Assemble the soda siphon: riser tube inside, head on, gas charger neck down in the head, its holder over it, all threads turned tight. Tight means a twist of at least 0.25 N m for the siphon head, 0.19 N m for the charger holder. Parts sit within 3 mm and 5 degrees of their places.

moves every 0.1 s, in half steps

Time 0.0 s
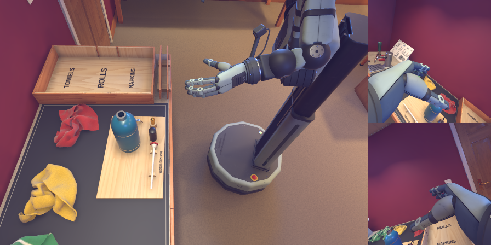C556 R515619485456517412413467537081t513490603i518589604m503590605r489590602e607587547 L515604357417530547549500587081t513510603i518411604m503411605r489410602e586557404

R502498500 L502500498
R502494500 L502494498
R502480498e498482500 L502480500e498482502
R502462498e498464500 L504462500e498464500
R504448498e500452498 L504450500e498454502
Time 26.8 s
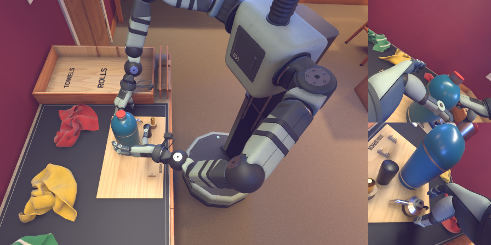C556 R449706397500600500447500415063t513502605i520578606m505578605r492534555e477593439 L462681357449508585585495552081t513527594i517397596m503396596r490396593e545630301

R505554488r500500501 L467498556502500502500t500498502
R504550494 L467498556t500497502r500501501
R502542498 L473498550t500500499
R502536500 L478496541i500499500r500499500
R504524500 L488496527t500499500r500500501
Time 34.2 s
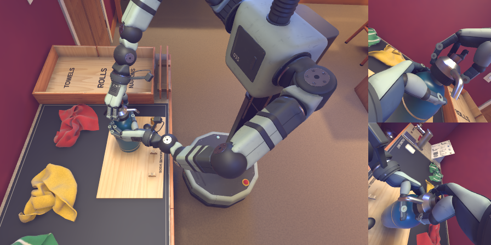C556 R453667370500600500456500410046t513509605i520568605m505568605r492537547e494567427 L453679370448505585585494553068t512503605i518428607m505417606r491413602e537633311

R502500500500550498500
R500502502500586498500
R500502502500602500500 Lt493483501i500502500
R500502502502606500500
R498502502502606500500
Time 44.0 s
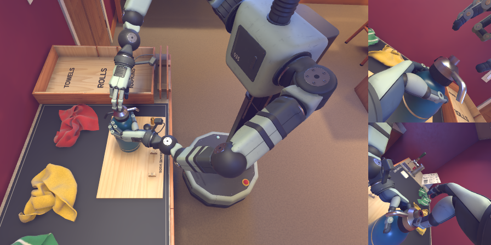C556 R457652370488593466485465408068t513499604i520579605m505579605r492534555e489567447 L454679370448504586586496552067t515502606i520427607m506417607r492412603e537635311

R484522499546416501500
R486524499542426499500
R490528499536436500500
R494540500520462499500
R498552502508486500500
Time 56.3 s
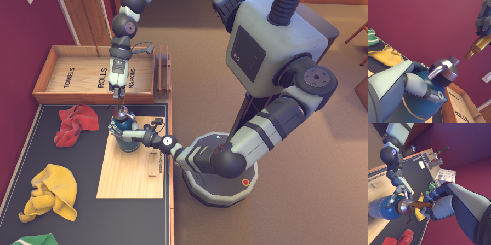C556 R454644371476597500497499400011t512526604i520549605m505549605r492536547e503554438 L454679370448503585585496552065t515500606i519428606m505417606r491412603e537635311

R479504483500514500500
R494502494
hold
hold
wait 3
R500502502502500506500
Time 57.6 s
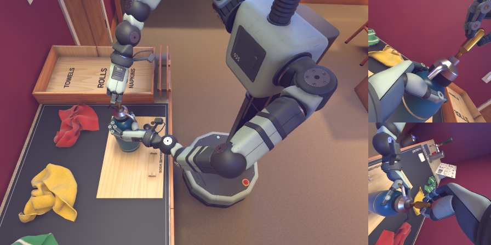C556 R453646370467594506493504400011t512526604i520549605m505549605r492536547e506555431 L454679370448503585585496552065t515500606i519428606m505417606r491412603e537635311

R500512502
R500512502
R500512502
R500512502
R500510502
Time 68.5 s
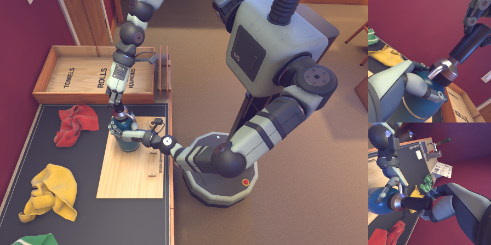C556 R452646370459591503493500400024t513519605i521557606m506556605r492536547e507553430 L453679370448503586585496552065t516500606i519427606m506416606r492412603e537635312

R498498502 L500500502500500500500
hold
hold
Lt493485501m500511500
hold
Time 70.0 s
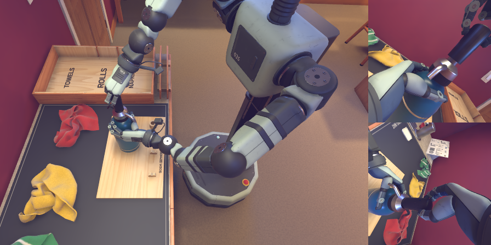C556 R452645370463591517459500409024t513519605i521556606m505556605r492536547e515552422 L454679370448503586585496552066t515500606i519427606m505415606r491411603e537635312

hold
R498500502
hold
Rt501518495i498491497m500494498
Rt500508498i499496499m500497499
R496502502500498500500t500499500i501500500m500501500 Lt494485501r499507502
Ri500501500
R496502502500498498500i500501500m500501500
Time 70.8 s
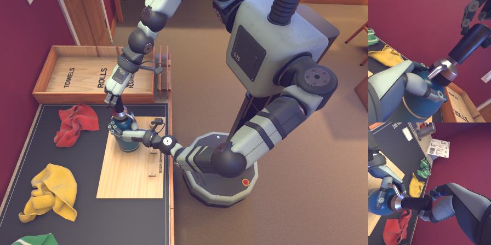C556 R452645370462591517460500408028t513517605i521558606m505556605r492536547e515552422 L454679370448503586585496552066t515500606i519428606m505416606r491411603e537635312

R498502502507468486500t500499500i499501500m500501500
R496502502516430469500t500498500i500502500m500503500
R492502502526404464500t500495500i500507500m500507500r500499502
R494502502534394468500t499492500i500509500m500509500r500499504
R500500498543392475500t499495500r500499504
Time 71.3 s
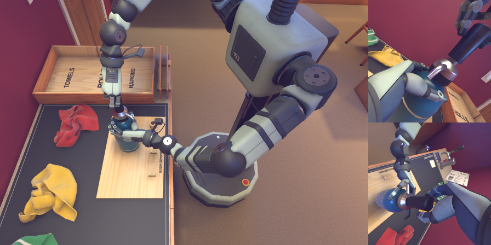C556 R451646370475596515521520404039t513512605i521564606m505563605r492535549e501560427 L454679370448503585585496552066t516500606i519428606m505416606r491411603e537635311

R504500496545390483500t499499500i499503500m500504500r500499505
R506502498536390494500r500499504
R506502504522390501500r500499504
R506500508508390502500t500501500
R506500508502390502500
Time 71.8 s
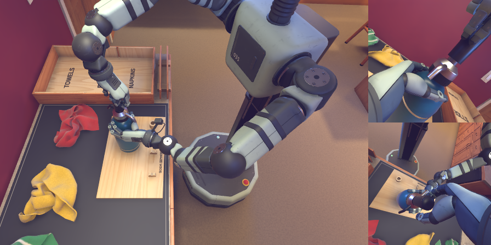C556 R452646369464593511589537474044t512511605i520568606m505567605r492534555e494575415 L454679370448503586585496552066t516500606i519428606m505416606r491411603e537635311

R504500508500388500500
R502500508500392500500
R500500506500426500500
R500500504500468500500
hold
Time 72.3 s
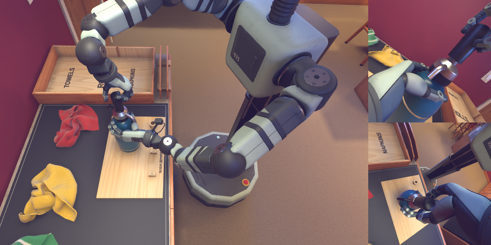C556 R452646369466593484583537541043t512511605i520568606m505567605r492534555e495579411 L454679370448503586585496552066t516500606i519428606m505416606r491411603e537635311

hold
R504500504t500503500i500497500m500497500
R506500504500504500500t500505500i500495500m500495500
R504500504500502500500t500505500i500495500m500495500
Rt500505500i500494500m500495500
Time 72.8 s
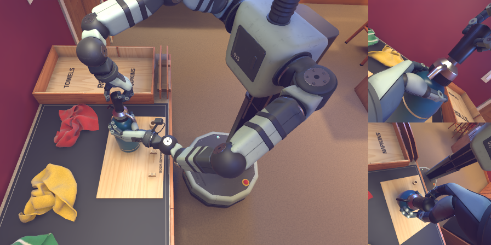C556 R453646369466593484584537540036t513515605i520564606m505563605r492534555e495579411 L454679370448503586585496552066t516500606i519428606m505416606r491411603e537635311

Rt500505500i500498500m501500500
R502500500500510500500t500505500m500501500
R500498498500550500500t500502500m500501500
R500498496500590500500t500505499i500494499m500495499r500500499
R498498496500612500500t501511497i499490498m500492498r500500497
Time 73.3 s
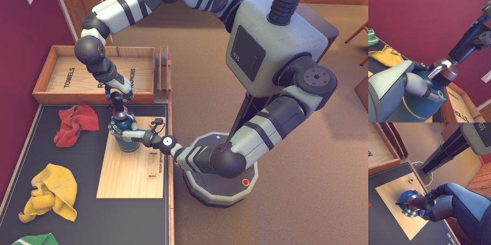C556 R452646369464593493591537520032t512519605i520563606m505563605r492534555e495577413 L454679370448503586585496552066t516500606i519428606m505416606r491411603e537635311

R498498494500616502500i499490498
R496498494500616502500t502511497i498490498m500492498
R494498496500616500500r500500498
R492498498498616500500t501513497i498489498r500500498
R492498500500616502500t501515497m499491498r500500498
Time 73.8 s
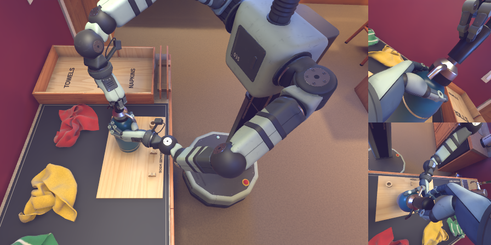C556 R452647369479593531554537425029t513520604i521562606m506561605r492534551e496570418 L453679370448503585585496552065t516500606i519427606m505416606r491411603e537635311

R492498500500614502500t501516496i498488498r500500498
R492498502500616500500i498488497m500491497r500500498
R492498504502616500500r500500498
R492498506502616500500r500501498e510484507
R494498506502616502500
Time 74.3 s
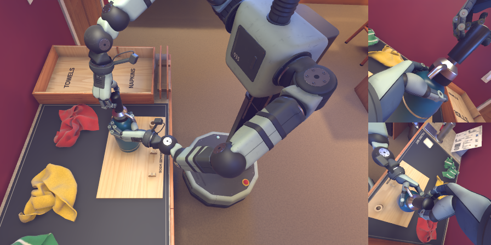C556 R451647370516593534462538416028t514520605i521561605m505560605r492534548e500564422 L453679370448503585585496552065t516499606i519427606m505416606r491411603e537635312

R496498508502616500500
R498498508502618500500
R499498510502616500500m500493498r500501499
R499498510502616500500
R501498510500616498500
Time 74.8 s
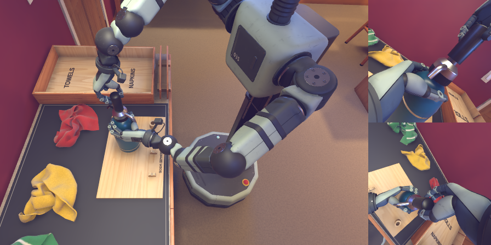C556 R452647371537593507409537482028t513520605i521561605m505560605r492535547e503562419 L453679370448503585585496552065t516499606i519427606m505416606r491411603e537635312

R502498508500616498500
R504498508502618498500 Lt492485501r500508501
R504498506502616498500
R506500506500618498500
R506500506500618498500
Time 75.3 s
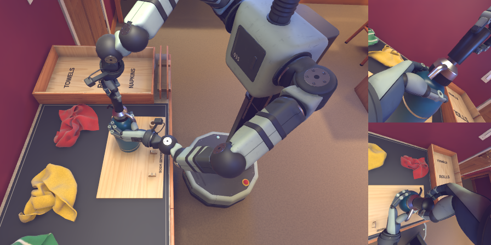C556 R452647371521593469447537576028t512519604i521560605m505560605r492536547e503568412 L453679370448503586585496552067t516501606i519427606m505415606r491411602e537635312

R506498504500610498500
R504498502500570498500
R502500502498526498500
hold
hold
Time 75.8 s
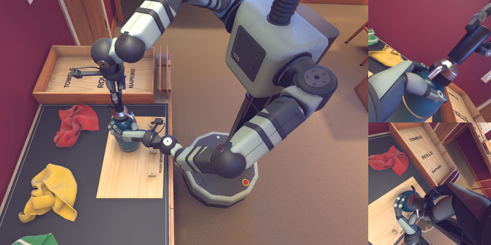C556 R453647370503593463492537592028t511519604i521560605m505560605r492536547e502574407 L454679370448503586586496552067t515501606i519427606m505415606r492411602e537635312

Rt503513497i498492499m500494499
Rt501504499i499497499m500498499
Rt500499500i500501500m500501500
R498498504498492500500
R496498504498452500500i500501500m500502500
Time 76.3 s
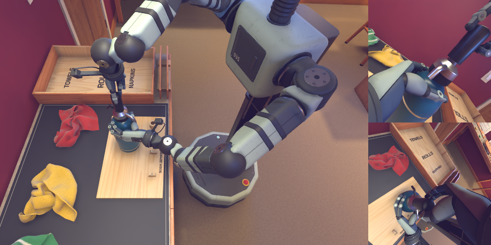C556 R453647370503593463491537592031t511517605i521561605m505561605r492536547e502574407 L454679370448503586585496552067t515501606i519427606m505416606r492411602e537635312

R494496504498408498500t501500500i500501500
R494498502500386498500t500498500i500503500m500504500
R494500502500380500500t499494500i500506500m500506500r500499502
R496500500498380500500t500495499i500504500m501504500r500499504
R496500498498380500500t500496499i499503500r500499504
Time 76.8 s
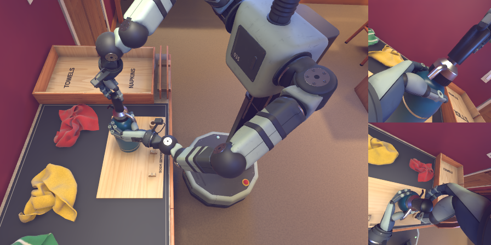C556 R452646371531593478425538554041t512512605i521566605m505566605r492535548e503565415 L454679370448503586585496552067t515501606i519427606m506416606r492411602e537635312

R496500496500380500500t501499500r500499505
R498500496500382500500t500501500r500499505
R500500494500382500500
R500500494498382500500t500501500
R502498494498380500500
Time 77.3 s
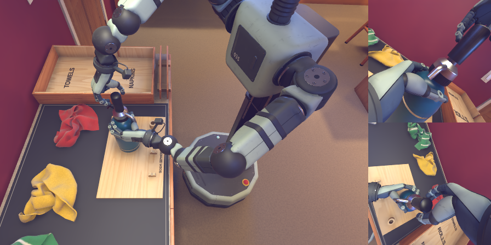C556 R451646371532592521422538451043t512511604i520567605m506567605r492534555e502562421 L454679370448503586585496552067t515501606i519427606m506416606r492411602e537635312

R504498496500380500500
R504500498500382500500
R506500498500384500500
R506500498498384500500
R508500500498382500500
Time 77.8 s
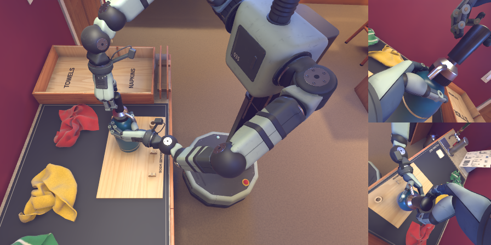C556 R451646370497592538507538408043t512511604i520567605m506567605r492534555e498566420 L454679370448503586585496552067t515501606i519427606m506416606r492411602e537635311

R506500502500382500500
R508500504500382500500
R508500504500384500500
R506500506500384500500
R504500506500382500500
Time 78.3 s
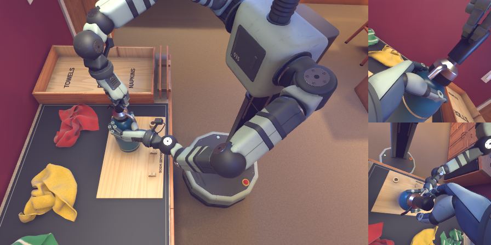C556 R452646370465592516584538462043t512511604i520567605m506567605r492534555e495573416 L454679370448503586585496552067t515501606i519427606m506416606r492411602e537635311

R504502506498382500500
R504502508498382500500
R503500510500382500500
R501500510500384500500e509516475
R500502508500392500500e513514475
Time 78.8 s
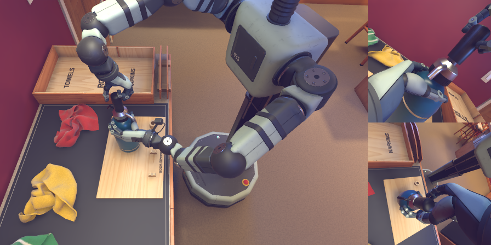C556 R452646370470592477573538556043t512511604i520567605m506567605r492534555e496579410 L454679370448503586585496552067t516501606i519427606m506416606r492411602e537635312

R502500506500430500500
hold
hold
hold
hold
hold
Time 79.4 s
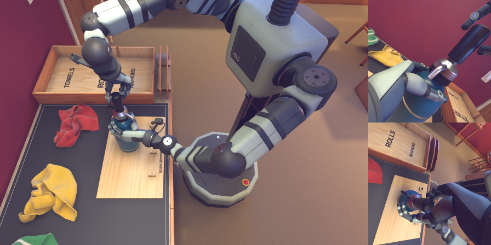C556 R453646370478593469553538576043t512511604i520567605m506567605r492534555e498579408 L454679370448503586585496552067t515501606i519427606m506416606r492411602e537635311

R502502504
hold
hold
hold
R500500500t500503500i500496500m500497500
Rt500505500i500495500m500495500
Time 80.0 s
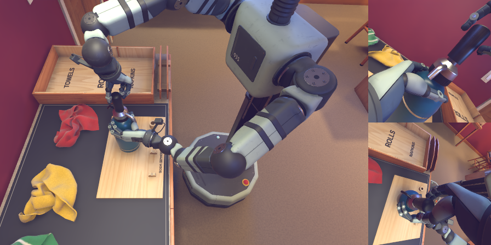C556 R453646370478593469553538576040t512513604i520566605m506565605r492534555e498580408 L454679370448503586585496552067t515501606i519427606m506416606r492411602e537635311

Ri500495500
Rt500504500i500495500m500495500
Rt500504500i500495500m500495500
R502500502500510500500t500504500i500500499m499500500
R502500498500550500500t500501500i500498500m500499500
R502500496500592500500t501506499i500495499m500496499r500500499
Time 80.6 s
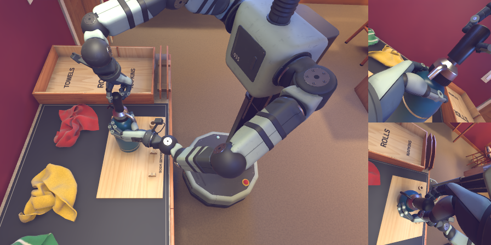C556 R453646370476593470558538572032t512517605i520562605m505562605r492534555e497579409 L454679370448503586585496552067t515501606i519427606m506416606r492411602e537635311

R502500494500614500500t502512498i499491499m500492498r500500498
R502500494502618500500t502516496i499490498m500490497
R498498492500618500500r500500498
R496498494500616500500t501515496i498490498m499489497r500500498
R494498494500618500500t501513497i498491498m499489497r500500498
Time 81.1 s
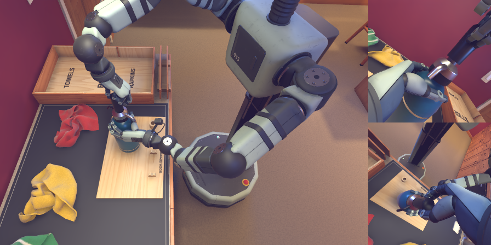C556 R452647369463593506592537487029t513520604i521560605m506562605r492534553e495575415 L454679370448503585585496552067t516500606i519427606m505415606r492411602e537635311

R494498496500616502500t501514497i498490498m499488497r500500498
R492498498500618502500r500500498
R490498499500618502500t501515496r500500498
R490498501500618502500r500500498
R490498503500620502500
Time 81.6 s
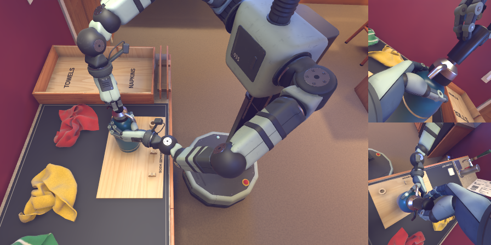C556 R452647369492593536524537410028t514519604i520560605m505560606r492534549e497568420 L453679370448503585585496552066t516500606i519427606m505415606r492411602e537635311

R490498507502618502500
R490498507502618502500t499516496m500490497r500501499
R493498508502618502500
R495498508502618500500
R495498510502618500500
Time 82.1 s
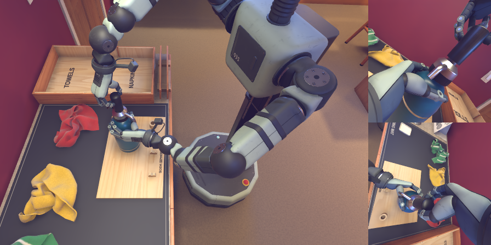C556 R452647370528593525433538436029t513519604i520560605m505560606r492535548e501562422 L453679370448503585585496552066t516500606i519427606m505415606r492411602e537635312

R497500512502618500500m500490496r500501499
R499500512502620500500
R501498510502618500500
R503498510502620500500
R504500508500620498500
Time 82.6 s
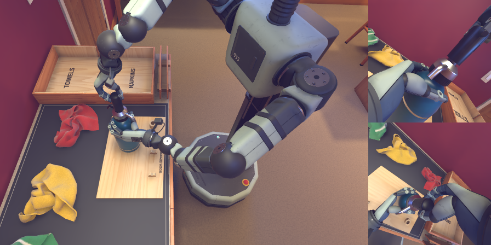C556 R452647371536593492409537519029t512518604i520559605m506560605r492536547e504564417 L454679370448503586585496552066t516500606i519427606m505415606r492411602e537635312

R504500508500618498500
R506498508500618498500
R506498506500618498500
R506498504500610498500
R506498502500570498500
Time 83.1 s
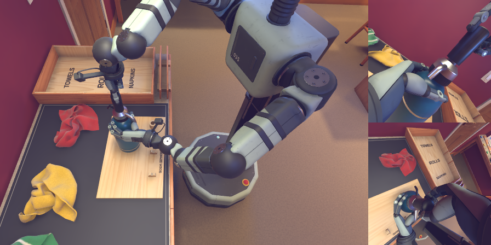C556 R452647370507593463482537591029t511518604i520559605m506560605r492536547e503573408 L454679370448503586585496552066t516500606i519427606m506415606r492411602e537635311

R504498502500528500500t504517496i499492498
hold
hold
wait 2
Rt502512497i499495499m500493498
R500496502
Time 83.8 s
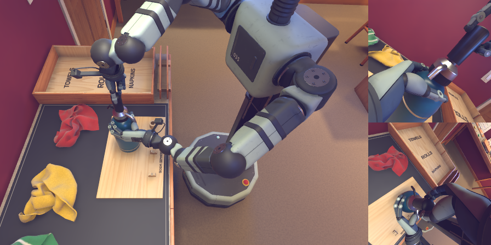C556 R453647370502593463493537593029t512518604i520559605m506561605r492536547e503574406 L454679370448503586585496552066t516500606i519427606m506415606r492411602e537635311

Ri499494499
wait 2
Rt501506499i499497499m500496499
R500496504498498500500t500499500i500499500m500499500
Ri500501500m500501500
R500498504498494500500
R498500504498454498500t501500500i500501500m500501500
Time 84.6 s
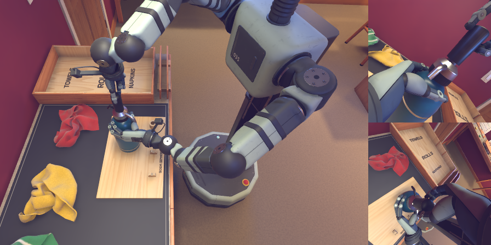C556 R453646370503593463491538592033t512516604i521561606m506562606r492536547e503574407 L454679370448503586585496552066t516500606i519427606m506415606r492411602e537635311

R496500504498410498500t500499500i500501500m500501500
R494500504498386500500t500495500i500505500m500505500
R494500502500382500500t499494500i500506500r500499504
R496500498500382500500t500495500
R496500496500384500500t500498500r500499505
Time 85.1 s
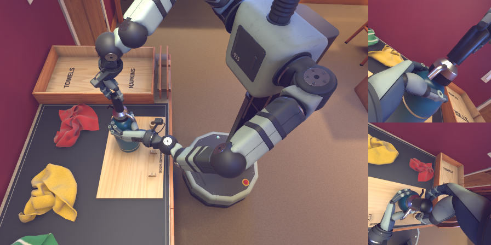C556 R452647371533592482420538546043t512511605i521567606m506567606r492535550e503565415 L454679370448503586585496552066t516500606i519427606m506415606r492411602e537635311

R498500496498382500500t500501500r500499505
R498498496498384500500i499500500
R498498496498382500500
R500500494500382500500r500500501
R502500494500382500500
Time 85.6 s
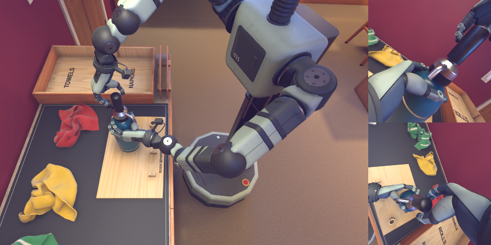C556 R451646371533592520421539452043t512511605i520567606m506567606r492534555e502562420 L454679370448503586585496552066t516500606i519427606m506415606r492411602e537635311

R504500496498382500500
R504500498498382500500
R506500498498382500500
R506498498498380500500
R508500500500382500500
